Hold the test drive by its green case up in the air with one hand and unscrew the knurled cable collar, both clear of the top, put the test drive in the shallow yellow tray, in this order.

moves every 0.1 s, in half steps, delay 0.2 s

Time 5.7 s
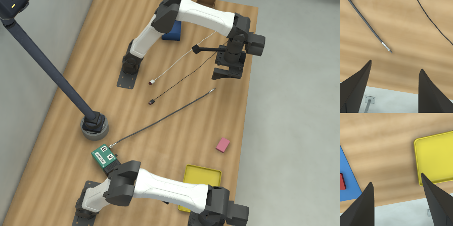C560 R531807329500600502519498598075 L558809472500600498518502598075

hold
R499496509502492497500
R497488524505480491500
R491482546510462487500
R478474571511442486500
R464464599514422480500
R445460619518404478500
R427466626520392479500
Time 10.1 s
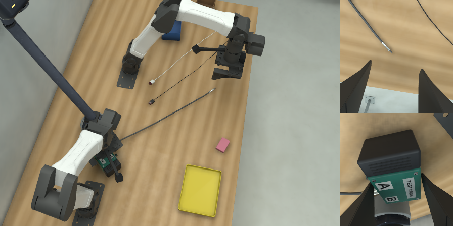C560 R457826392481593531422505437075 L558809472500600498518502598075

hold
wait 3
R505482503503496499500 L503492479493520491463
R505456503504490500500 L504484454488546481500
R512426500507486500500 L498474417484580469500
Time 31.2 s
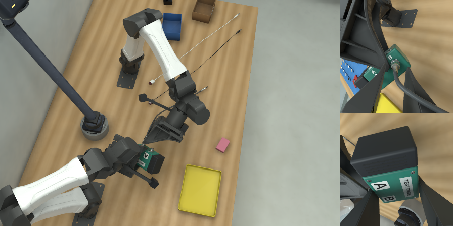C560 R494800381529576559467566432060 L493796389450556434506578562032

L522492513448610361500
L527494505445608358500
L534488494443608354500
L537474485437608353500
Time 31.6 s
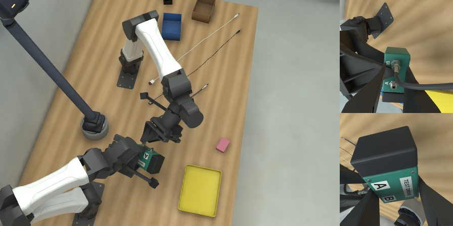C560 R494800381529576559467566432060 L493796389456569442571566524032

L538470479437606353500
L535474477439604354500
L534474471440602355500
L527468470439604354500
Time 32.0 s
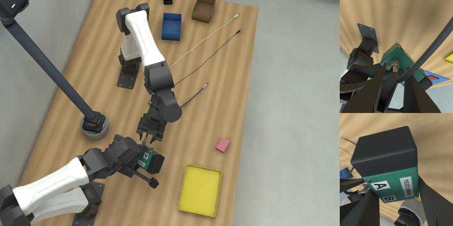C560 R494800381529576559467566432060 L494795389472575440595511470032

L521460468439604354500
L513454470438602358500
L507452474439596365500
L500456477442588383500
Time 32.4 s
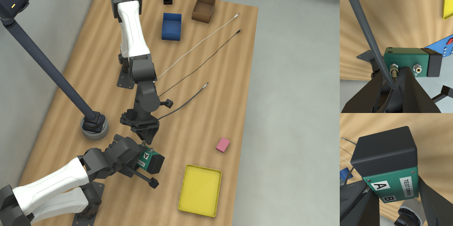C560 R494800381529576559467566432060 L495796389486572432559451436032

L494462483448578404500
L492470486459560429500
L492476490470544449500
hold
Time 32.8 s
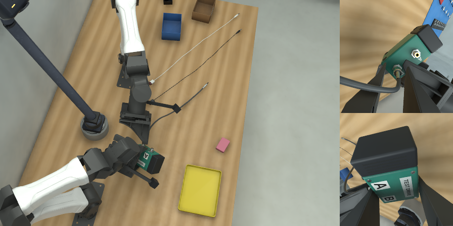C560 R494800381529576559467566432060 L495796389491563423497422437032

L499476495
hold
hold
L500486500490506497477
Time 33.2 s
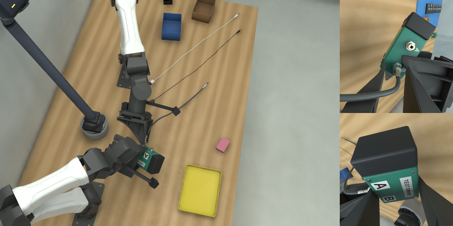C560 R494800381529576559467566432060 L494795388489558419472420446032

L499488502492504498500
hold
hold
hold
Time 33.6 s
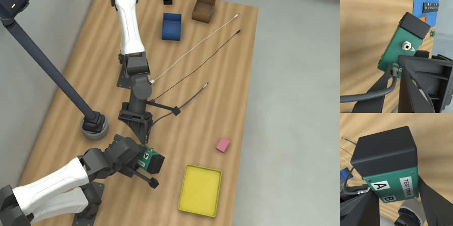C560 R494800381530575559468566432060 L494795388489557419470420448012

hold
L497484498492504498490
hold
L497486501495500501500
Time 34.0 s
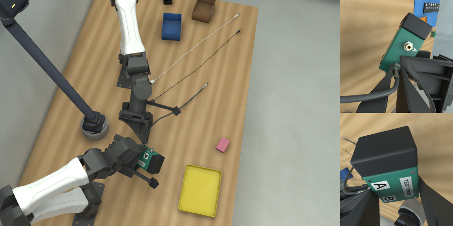C560 R494800381530575559468566432060 L494795388489557419470420448012

L503498507506480517500
L507512516519458539500
L507518523532436563500
L503522530545420585500
L494524529555408607500
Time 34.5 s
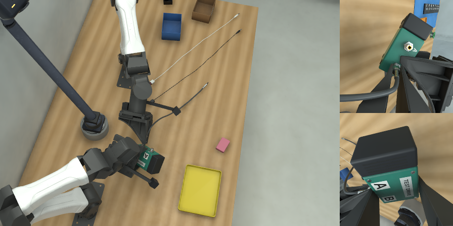C560 R494800381530575559468566432060 L494795388489557419475419446012

L483522532560400625500
L477518531564394634500
L472514527566392640500
L469508524564390643500
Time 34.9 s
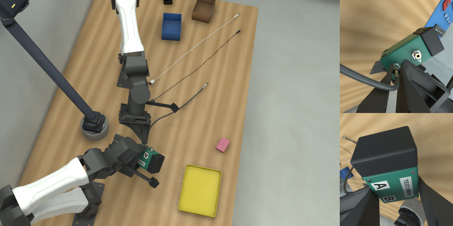C560 R494800381530575559468566432060 L494795389490567427526430433012

L467502520564390643500
L467496515564392643500
L469490509561392644500
L472486504561392644500
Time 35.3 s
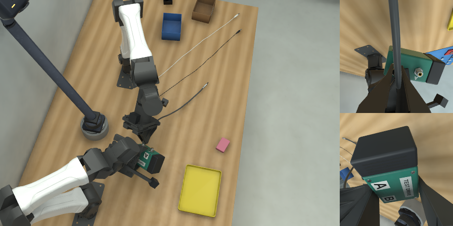C560 R494800381530575559468566432060 L494796389480575437584480449012

L475482499559394643500
L482484491556396643500
L490484485550398642500
L494470483545400639500
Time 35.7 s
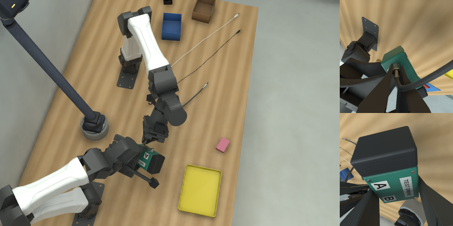C560 R494800381530575559468566432060 L493796389464573442591542498012

L498456485538402635500
L501456487535408628500
L503458490532416617500
L504462498527428598500
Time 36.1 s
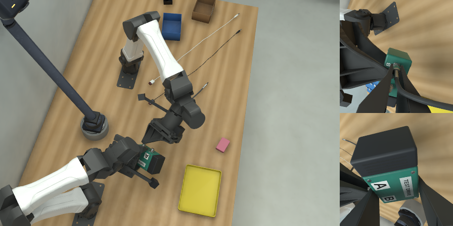C560 R494800381530576558468566432060 L493796389452562438540579547012

L502468501522442581500
L500472507513460559500
L498480511508476537520
L499498513504498509500
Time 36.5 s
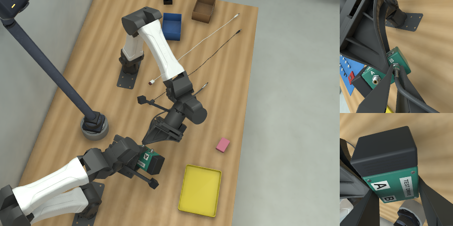C560 R494800380530576558467565431060 L493796388451550429480573565012

L500516516500516484500
L495524520492538458500
L497526521485556435500
L500530519477574414500
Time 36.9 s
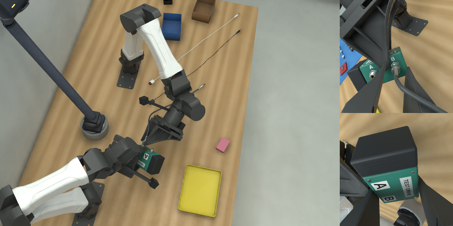C560 R494800381530576558467565431060 L493796389451548427467567566032

L504532524469590395500
L506530522465602383500
L509524520459608373500
L515506518455610366500
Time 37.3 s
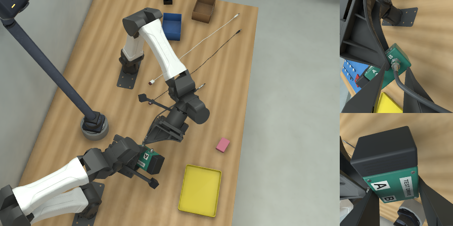C560 R494800381530576558467565431060 L494796389451556433508579561032

L520492514451608361500
L528488503448606357500
L535482493443606354500
L537468485439606354500
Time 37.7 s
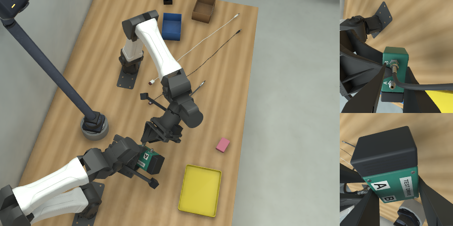C560 R494800381530576558467565431060 L494797389457569441572565524032

L537466480439606354500
L534472478441604353500
L532474475443602354500
L526468472441600353500
